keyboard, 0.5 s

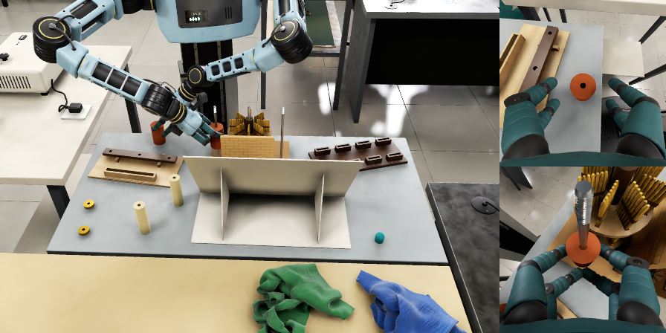R -125 831 1104, 58 75 30, 46 0 -89, 33, tips 19 -24 130, 19 25 131, -19 5 125, -19 -6 125. L -298 876 1235, -65 76 -2, -3 0 100, 71, tips 18 44 131, 19 -43 131, -19 -44 131, -19 44 131. Base. Camera 1754, -1 65 76, 100 1 0

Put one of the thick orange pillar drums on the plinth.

R> f41 x15 thumb 0 -1 1 index 0 0 -1
